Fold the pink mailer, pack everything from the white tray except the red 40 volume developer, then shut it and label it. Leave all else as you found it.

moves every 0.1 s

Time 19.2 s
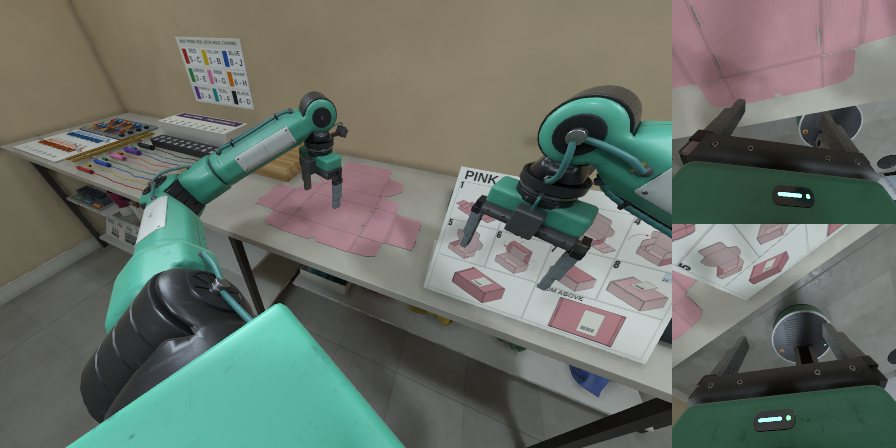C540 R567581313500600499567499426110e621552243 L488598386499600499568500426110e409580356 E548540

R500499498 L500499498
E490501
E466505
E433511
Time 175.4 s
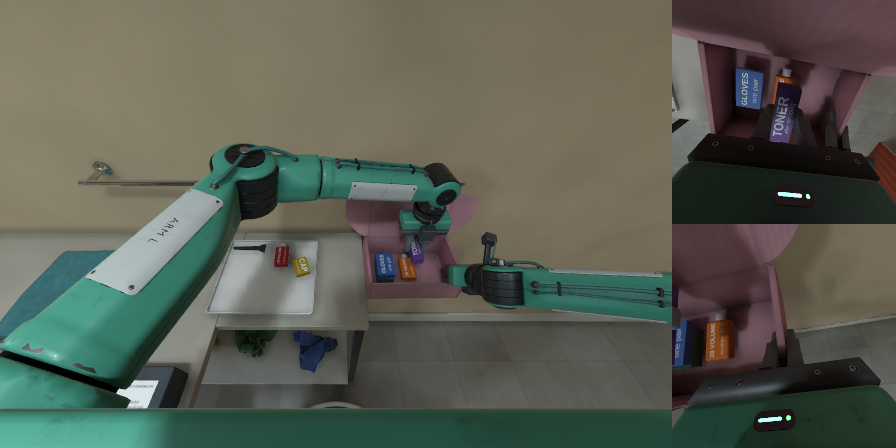C547 R581655342500576565600500500009e652566269 L551639346500600500600500500029e462564325 E500547

L499528499
L499532499e506519496
L499531499e508518496
L499526499e506515496
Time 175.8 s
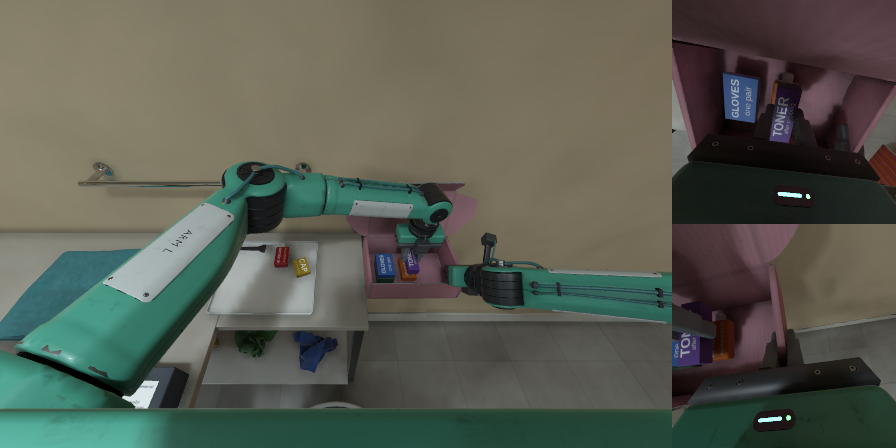C548 R581655342500576565600500500009e652566269 L551652346500600500600500500029e464572323 E500547

L499518498
L499509499
L499504499
L498501499
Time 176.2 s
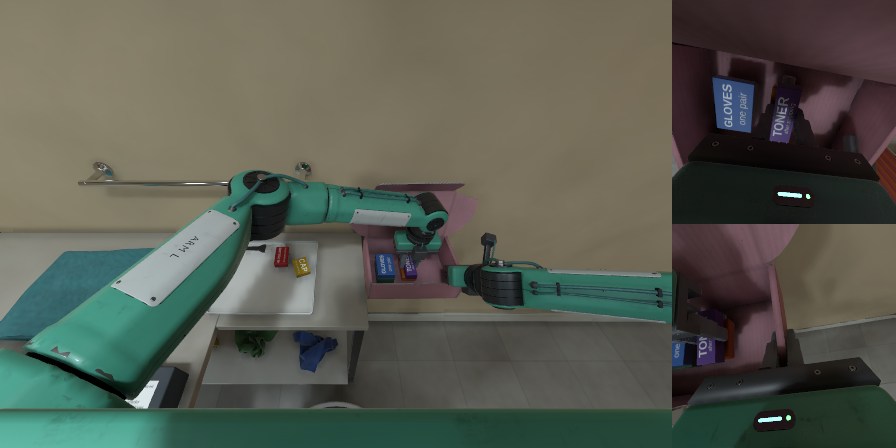C548 R582655342501576565600499500009e652566269 L551658346500600500600500500029e464575323 E500547

hold
hold
L499499499500500500515
L499499499500500500511
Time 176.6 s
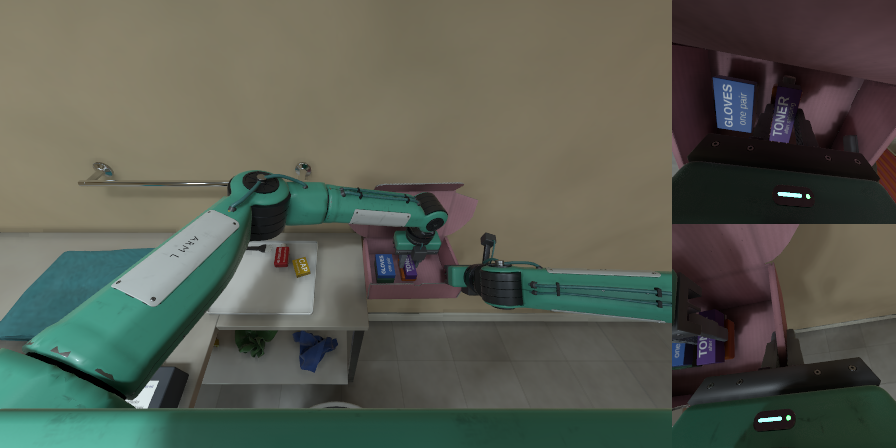C548 R581655342500576565600499500009e652566269 L551658346500600500600500500041e464575323 E500547

hold
hold
L499496499
L499483499
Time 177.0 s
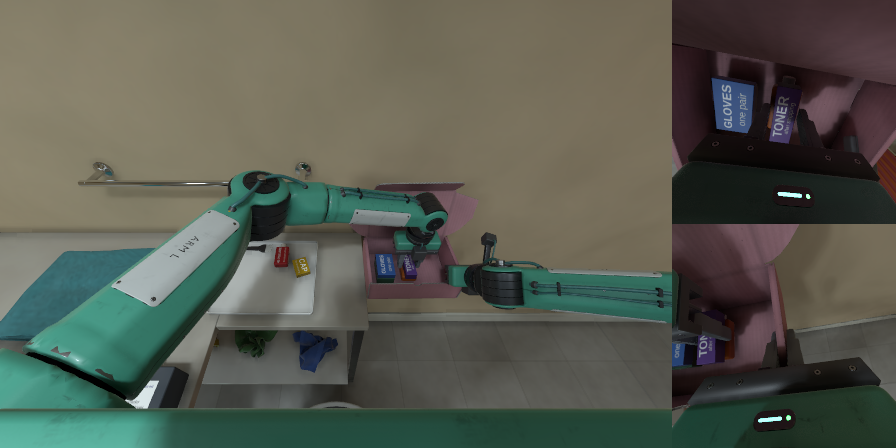C548 R581655342500576565600500500009e652566269 L551657346500600500600500500040e464575323 E500547

L499467498
L499459498
L498460499e497478503
L492470498e494481504
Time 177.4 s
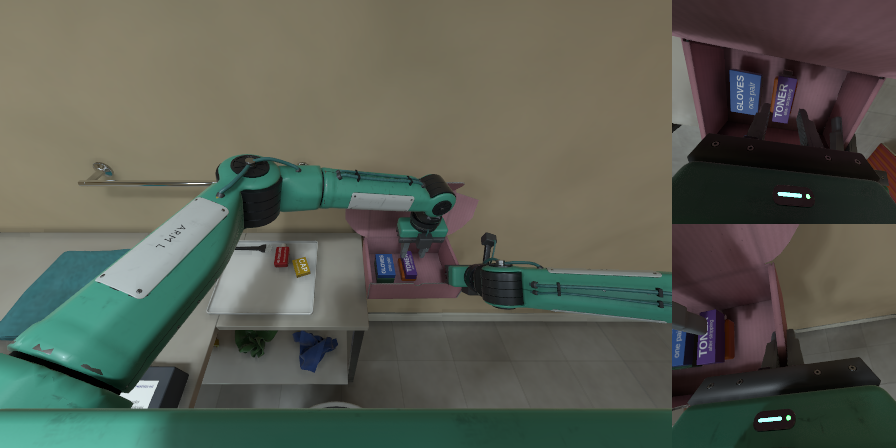C547 R581655342500576565600500500009e652566269 L551643346501600500600499500040e462567324 E500547

L483481496
L468487494
L454487494500501500506
L440490494500505500500e444489507
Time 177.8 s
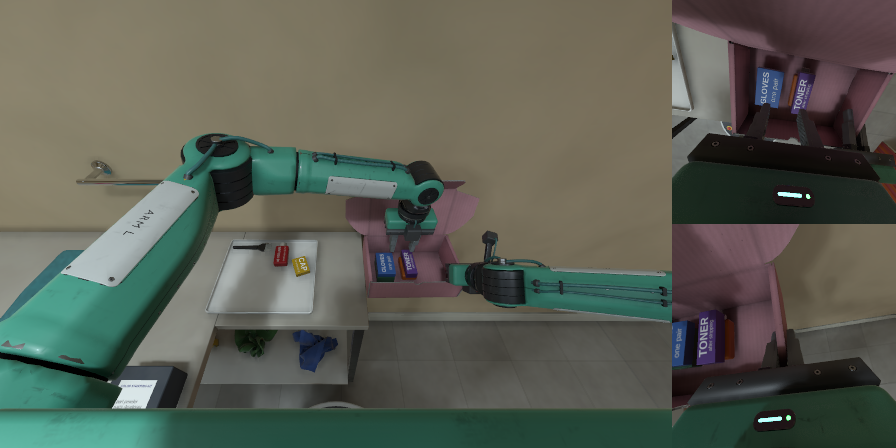C548 R581654342500576565600500500009e652566268 L542636345500600500600500500040e448560327 E500547

L432493495500510500511e437490504
Re499497502 L428497496500519501500e434492499
L428500496500528501513e434495494
L430506499500537501500e437499490
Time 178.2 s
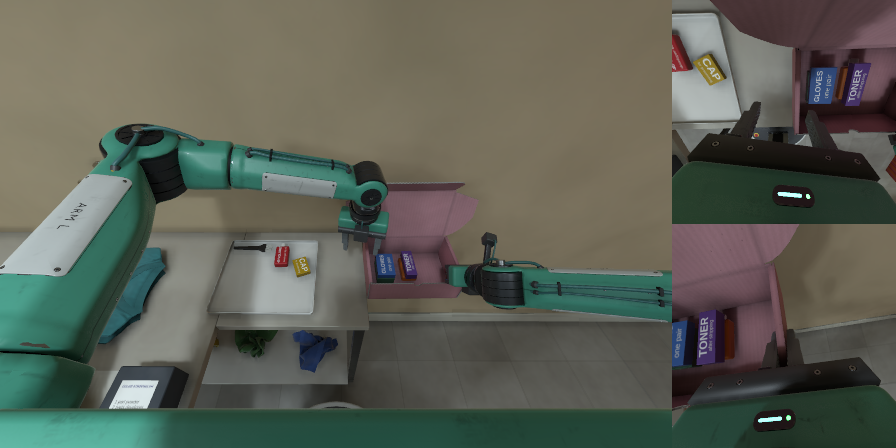C548 R582655342500576565600500500009e652565269 L511634343500600501597500474070e421556327 E500547

L434511503500543501509e444504488
Re500501499 L439522508500545501500e452510487
L444531514500544501503e462513487
L451535517500538501500
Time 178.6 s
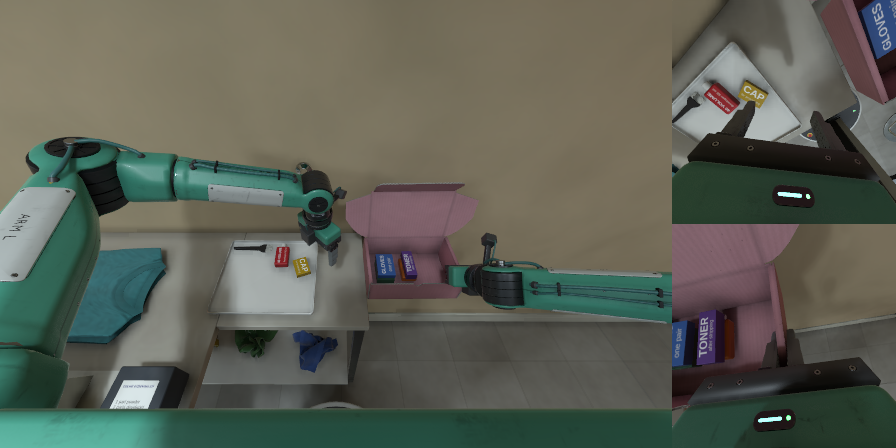C547 R582655342500576565600499500009e653566269 L485644346500600500562500422082e400560321 E500547

L458531518500531501500
L468524513500521501500
L478514509500512500500
L489506504501505500500
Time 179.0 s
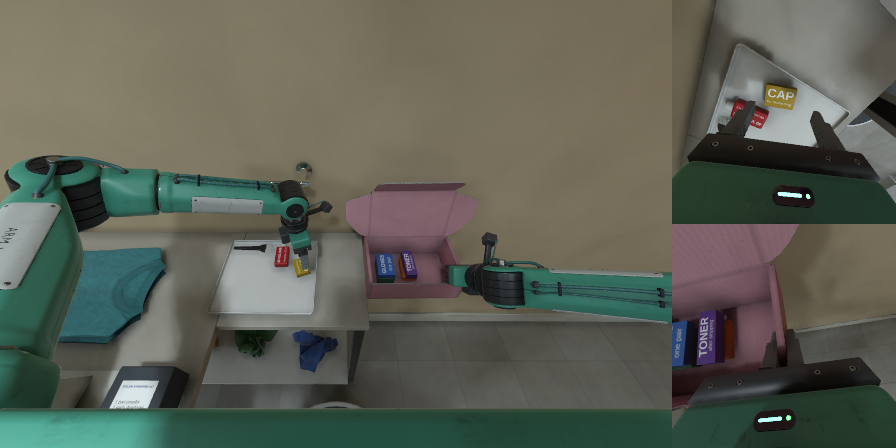C548 R582655342500576565600500500009e653566269 L472654352500600500533500406082e392565317 E500547

L496501501
hold
hold
L500507499
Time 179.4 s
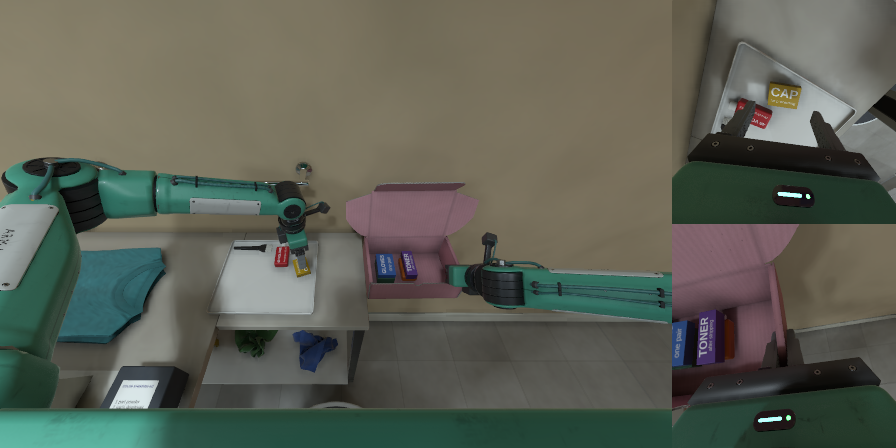C548 R582655342500576565600500500009e653566269 L471655353500600500532500405082e391565317 E500547

L500517500
L500525500e509514503
L499528500499499500500e509513503
L499525500
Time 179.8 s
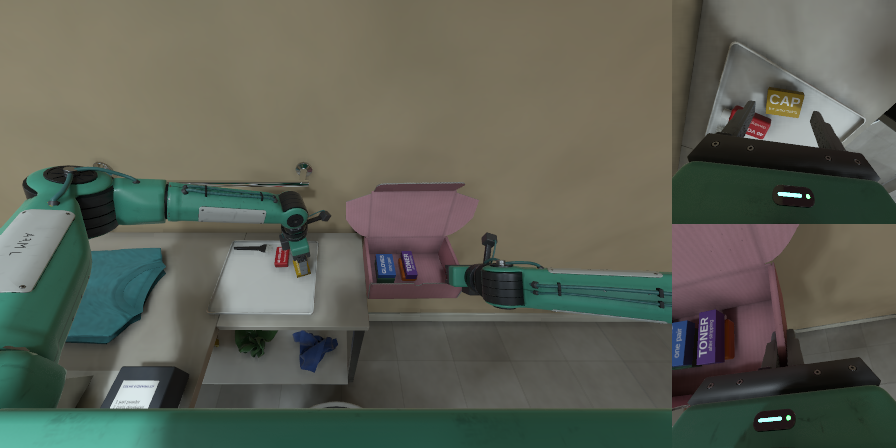C547 R582655342500576565600500500009e653566269 L471664353499600500533500405082e394570318 E500547

L499522499
L500514499
L499509499
L499503499
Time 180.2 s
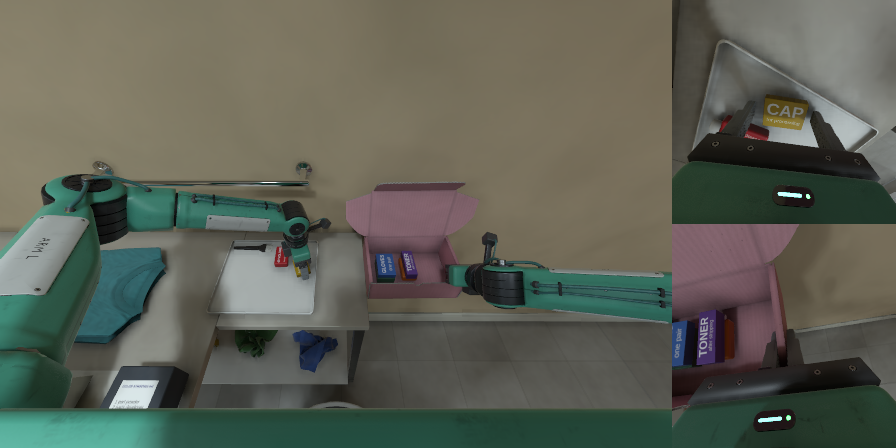C548 R582655342500576565600500500009e653566269 L471671353499600499533500406082e395574318 E500547

hold
L499499499
hold
L499499499501500500460
L499499499501500500460
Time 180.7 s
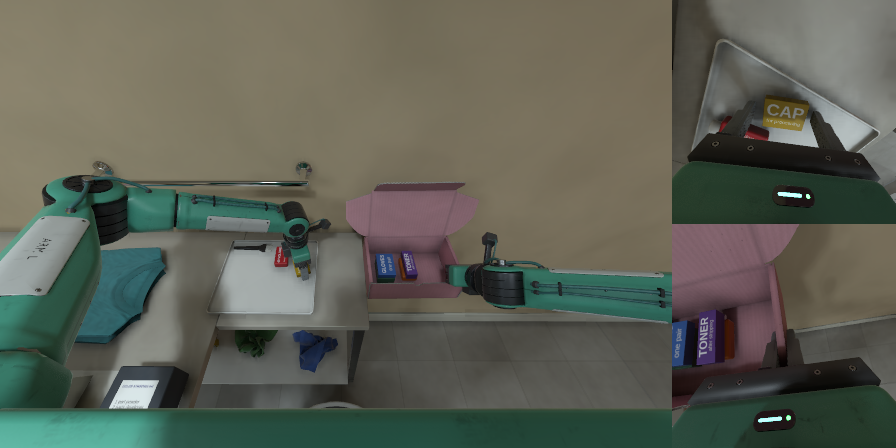C548 R582655342500576565600500500009e653566269 L471671353499600500533500406074e395574318 E500547

L499499499500500499460
L499499499500500499490
L499499499500500500490
L500496499500500500490
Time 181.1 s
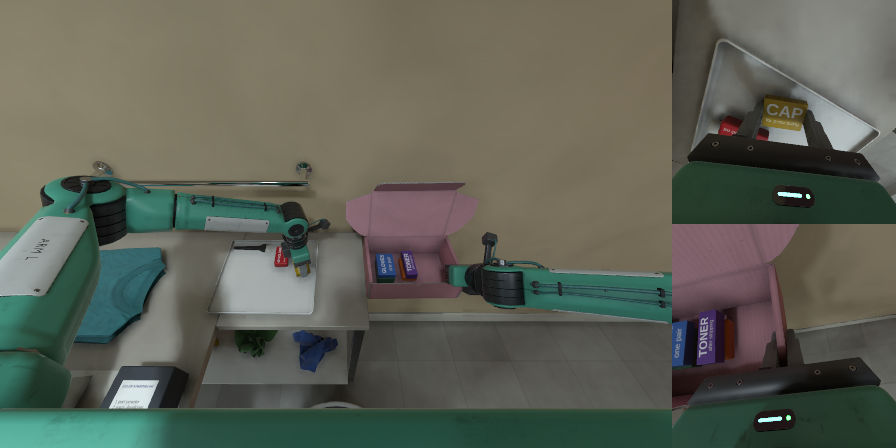C548 R582655342500576565600500500009e653566269 L471671353500600500533500406058e395574318 E500547

L500491499500500500490
L500481499
L501472498500501500500
L506463495500503500500e500481502
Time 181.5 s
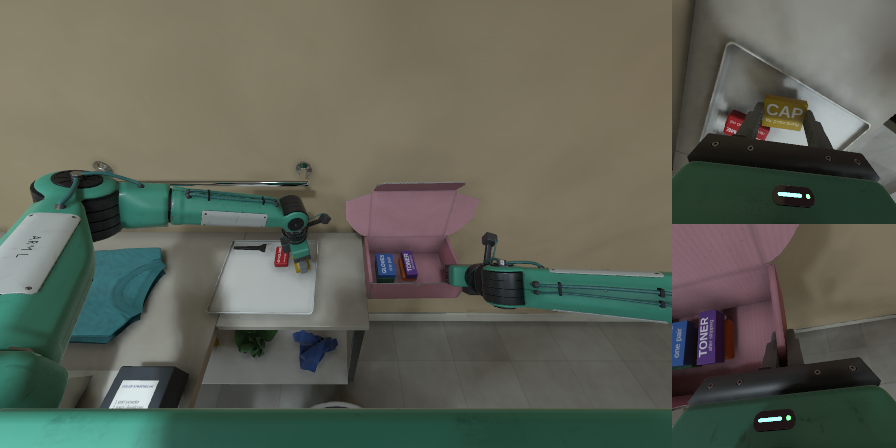C548 R582655342500576565600500500009e653566269 L471664353500600500533500405057e393571318 E500547

L513457490500505500500e502477503
L524453486500507500500e510476506
L533455482500509500500e518478509
L542460481500510500500e529482512
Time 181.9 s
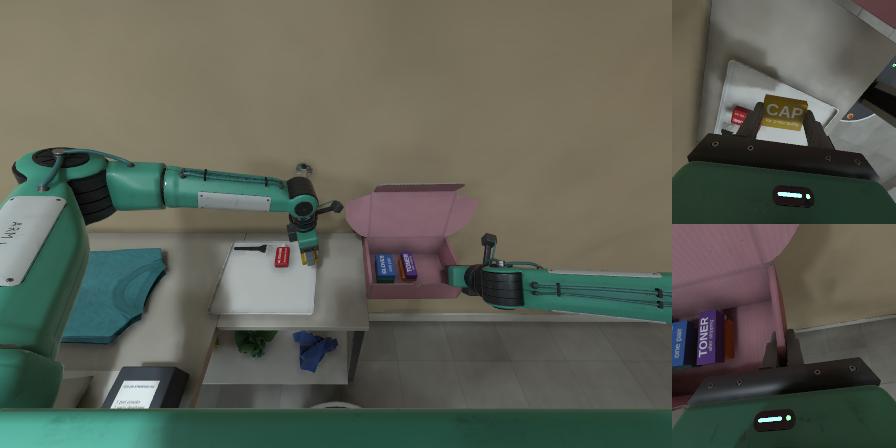C547 R582655342500576565600500500009e653566269 L481647348500600500523500403057e397561320 E500547

L549468482500511500500e536487513
L556477487500512500500e547493515
Re500500500 L560486492500511500500e553498514
L563494498500509499500e560502512
